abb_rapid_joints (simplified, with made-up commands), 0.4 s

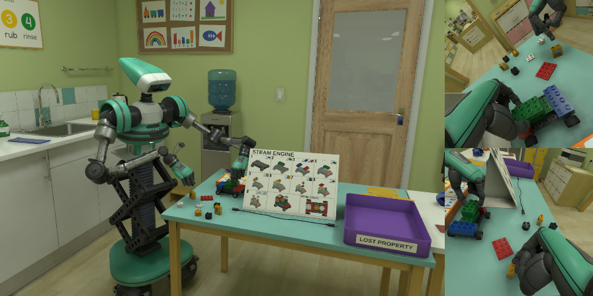R joints 25 34 -42 127 19 -73 66, 439 -24 80, 0 42 -91, 100 -3 -2, 0, tips 21 44 80, 17 46 124, 6 44 74, -10 40 66, -22 39 60. L joints 54 33 -37 74 80 -81 -52, 564 167 76, -9 -2 -100, -27 96 0, 15, tips 16 -25 125, 16 -66 125, 7 -45 63, -10 -43 56, -22 -42 51. Torso joints 220. Base. Camera 1620 -1143 655, -64 73 -23, 75 66 1
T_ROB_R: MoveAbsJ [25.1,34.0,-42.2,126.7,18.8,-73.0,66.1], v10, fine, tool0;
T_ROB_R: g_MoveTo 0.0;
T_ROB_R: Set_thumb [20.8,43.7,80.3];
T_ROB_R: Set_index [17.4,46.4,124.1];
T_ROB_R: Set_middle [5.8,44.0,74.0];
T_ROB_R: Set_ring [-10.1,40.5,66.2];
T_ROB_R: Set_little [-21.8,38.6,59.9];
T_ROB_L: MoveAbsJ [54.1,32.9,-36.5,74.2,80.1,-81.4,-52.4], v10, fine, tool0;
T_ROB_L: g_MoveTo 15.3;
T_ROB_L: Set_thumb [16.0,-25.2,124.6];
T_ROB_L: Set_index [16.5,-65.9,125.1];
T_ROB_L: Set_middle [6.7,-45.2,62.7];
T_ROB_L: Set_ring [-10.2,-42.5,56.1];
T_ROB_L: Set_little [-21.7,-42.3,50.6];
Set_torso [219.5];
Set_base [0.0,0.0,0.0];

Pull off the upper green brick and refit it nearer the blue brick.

T_ROB_R: Set_thumb [20.5,44.4,80.6];
T_ROB_R: Set_index [16.8,47.7,124.8];
T_ROB_R: Set_middle [5.8,44.0,73.9];
T_ROB_R: Set_ring [-9.5,40.7,66.2];
T_ROB_R: Set_little [-22.2,38.5,60.5];
T_ROB_L: MoveAbsJ [53.9,32.6,-36.6,73.5,80.0,-81.1,-53.1], v20, fine, tool0;
T_ROB_L: g_MoveTo 0.0;
T_ROB_L: Set_thumb [18.4,-47.3,118.6];
T_ROB_L: Set_index [18.9,-44.7,117.9];
T_ROB_L: Set_middle [6.7,-45.3,62.8];
T_ROB_L: Set_ring [-10.6,-42.1,56.0];
T_ROB_L: Set_little [-21.0,-41.9,50.8];
Set_base [0.0,0.1,0.0];
